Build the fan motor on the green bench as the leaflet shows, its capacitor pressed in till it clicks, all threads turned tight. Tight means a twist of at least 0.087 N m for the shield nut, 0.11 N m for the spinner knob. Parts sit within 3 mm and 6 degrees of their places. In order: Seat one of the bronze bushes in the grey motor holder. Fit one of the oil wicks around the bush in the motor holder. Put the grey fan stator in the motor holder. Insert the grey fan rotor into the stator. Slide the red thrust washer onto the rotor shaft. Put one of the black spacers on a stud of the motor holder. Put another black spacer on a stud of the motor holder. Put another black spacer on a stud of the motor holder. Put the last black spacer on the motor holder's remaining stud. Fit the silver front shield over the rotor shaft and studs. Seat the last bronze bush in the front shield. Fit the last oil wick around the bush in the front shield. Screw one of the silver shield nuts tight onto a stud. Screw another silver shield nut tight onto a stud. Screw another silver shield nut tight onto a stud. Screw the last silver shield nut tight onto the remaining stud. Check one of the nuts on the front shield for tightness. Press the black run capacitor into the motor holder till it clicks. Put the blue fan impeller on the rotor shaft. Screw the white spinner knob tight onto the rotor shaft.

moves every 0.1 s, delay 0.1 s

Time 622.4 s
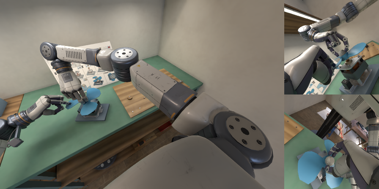C547 R425591331500600500552500414036t515521624i524572625m507573625r490540566l478539559e485545330 L405596325557557559461582458000t521456581i517452624m506456575r490460566l478461560e379597210

R499500500 Li500503499
Ri500496500m500495500
Rt500503500i500496500m500495500
R500500500t500503500i500496500m500495500
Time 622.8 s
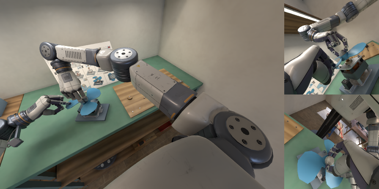C547 R424591331500600500551500414029t515524624i524568625m507568625r490540566l478539559e485545329 L405596325557557559461582458000t521456581i517452624m506456575r490460566l478461560e379597210

Rt500503500i500496500m499500500
R500501500501503500500t500499500i500496500
R499501500501507500500t500501500i499500500m500498499
R499502500500512500500t501514496i499494498m500491497r500500499l501500499e507497507 L500503501
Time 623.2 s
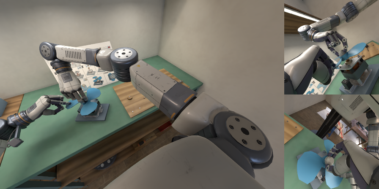C547 R424591331500600501551500414026t515525624i524565625m506567626r490540566l478539559e485544330 L405596325557557559461582458000t521456581i517452624m506456575r490460566l478461560e379597210

R498503500499515500500t502526492i498489496m500486495r500500497l501500497 Li500502499
R497504500500518500500t502522494m499489496
R497505500500519500500t503524492i498488496m499487495r500500497 L501504500
R496505500500519500500t504527490i497487495m499486494r500500497l501501498 Li500501500
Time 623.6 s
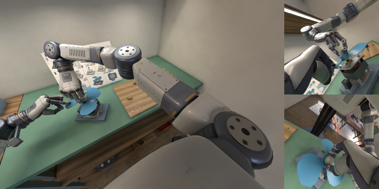C547 R424591331500600501535501406022t514527624i524564625m506565625r490540563l479539557e488543333 L405596326557557559461582458000t521456580i517453624m506456575r490460566l478461560e379597210

R496506500499518500500t506530488i497485495m499484493l501501498 L500505500
R495506500500519500500t508533486i497484494m499482492r500500497l500501498
R495506500500519500500r500500497l500500498 L500505501i500502499
R495505501500520501500l500500498
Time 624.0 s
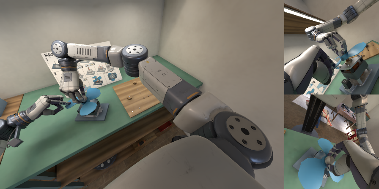C547 R424591331501600501512501401021t513528623i525563625m506565625r490540560l479540554e494544337 L405596326556557560461582458000t521456581i517451625m506456575r490460566l478461560e378597210

R495505501500519501500r500501498l500501498e518499511 L501505501
R495505501500519501500 Li500503499
R495505501500517500500t509532487i495483494r500501499l500501499
R494505502500516500500
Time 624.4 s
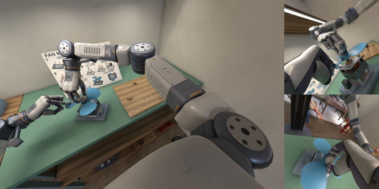C547 R423591331501600501488501401021t512528623i526563625m505565625r490540558l479541552e500544341 L404596326556557560461582459000t521456580i517452624m506456575r490460566l478461560e378597210

R494505502500514500500r499501499l500501499 Li500502499
R495505502500512501500
R497505502500510501500t508533486i497480492m500487494
R497505502500508501500r500501499 L501505501i500502500
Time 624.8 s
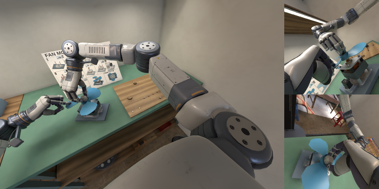C547 R423591332501600501471501404020t514528623i524565625m505561624r490541557l478542551e505544344 L405596326556557560461582459000t521456580i517451625m506456575r490460566l478461560e379597210

hold
Li500502499
Li501504498
Li501507497
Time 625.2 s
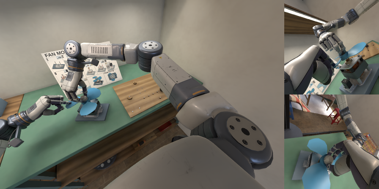C547 R423591332500600501465501406019t514529623i526565625m505561624r490542556l478542551e507543344 L405596326556557560461582459000t521456581i517449625m506456575r490460566l478461560e379597210

hold
R498504501t505519494i497488496m501493497 Li501506498
R498502501500500500500t501502500i500499500m500499500 L500503501
R499499501500494500500t500498500i500502500m500502500 Li501506498
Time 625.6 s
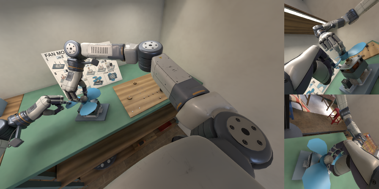C547 R423591332500600501465501407020t514529623i526565625m505561624r490542556l478542551e507543344 L405596326556557560461582459000t521456581i517450625m506456575r490460566l478461560e379597210

R503497500500483500500t500496500i500504500m499504500e487498494 L501502500i501507498
R505497499500468500500t500494500i499507500m500508500r500499502l500499501 L501501500
R504498499500455500500t501494501i499506500m501509501r500499504l501498503 Li501507498
R502500500500448500500t501496501i498503500m501508501l501498506e449500469 L500501501
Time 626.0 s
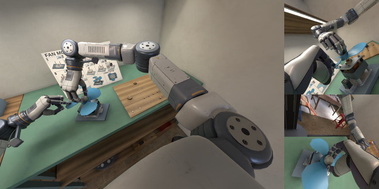C547 R424591331500600501483501401029t514525623i526569625m505567624r490542556l478542551e504543342 L405596325557557559461582458000t521456581i517451625m506456575r490460566l478461560e379597210

R500501500500448499500m501503501r500499507l500499504 L500501501
R499500500500459499500t501500500
R500500500500477499500l500500502
Rm500499500r500500502
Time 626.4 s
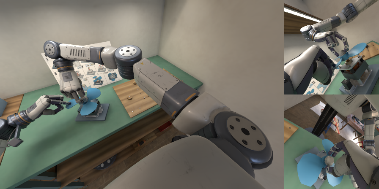C547 R425590331500600500545501411038t515521624i524573625m506573626r490540564l478540556e487544331 L405596326557557559461582458000t521456581i517453624m506456575r490460566l478461560e379597210

hold
R499501500r500500501l500500502
Ri499500500 Li500503499
hold
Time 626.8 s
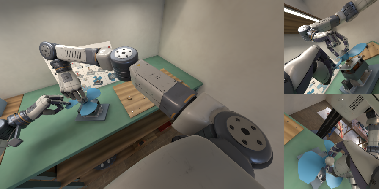C547 R425590331500600501551500414037t515521624i524573625m506572626r490540565l478540558e485544329 L405596326557557559461582458000t521456581i517453624m506456575r490460566l478461560e379597210

Rt500505500i500495500m500494500l501499501
hold
R500501500500499500500m500494500 L500502500i500503499
Rt500504500i500495500m500494500
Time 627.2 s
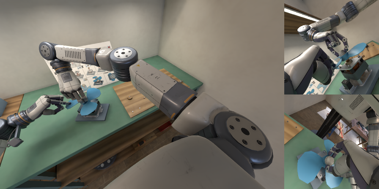C547 R424590331500600501551501414030t515524624i524569625m506568626r490540566l479539560e485544329 L405596326557557559461582458000t521456581i517453624m506456575r490460566l478461560e379597210

Rt500504500i500495500m500499499 Li500502499
Rt500499500
R499501500499502500500
R499502500499506500500t501512497i499495499m500492498r500500499l500500499 L500503501i500501500
